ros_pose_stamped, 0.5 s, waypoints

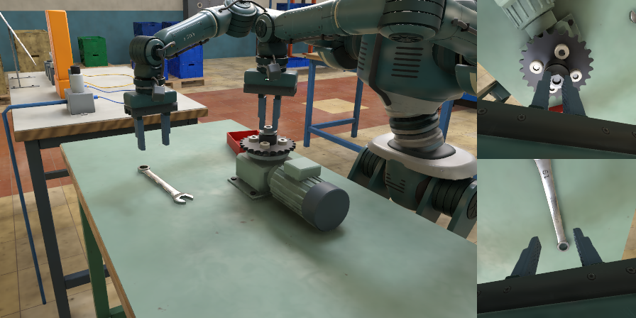R 623 -215 99, 0 0 -100, 99 13 0, 51. L 398 -70 149, 1 -1 -100, 72 -70 1, 18. Base. Camera 885 651 405, -46 -81 -37, -87 49 1
right_pose: {position: {x: 0.6233, y: -0.2146, z: 0.0991}, orientation: {x: 0.659, y: 0.752, z: 0.000, w: 0.003}}
right_gripper: {position: 0.0505}
left_pose: {position: {x: 0.3978, y: -0.0696, z: 0.1493}, orientation: {x: 0.921, y: 0.390, z: 0.001, w: 0.007}}
left_gripper: {position: 0.0181}
base: {forward: 0.0000, left: 0.0000, turn_left: 0.000}

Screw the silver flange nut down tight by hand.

right_pose: {position: {x: 0.6231, y: -0.2143, z: 0.0994}, orientation: {x: 0.659, y: 0.752, z: 0.000, w: 0.003}}
left_pose: {position: {x: 0.3963, y: -0.0676, z: 0.1471}, orientation: {x: 0.987, y: -0.160, z: 0.005, w: 0.003}}
left_gripper: {position: 0.0001}
base: {forward: -0.0001, left: 0.0000, turn_left: 0.000}
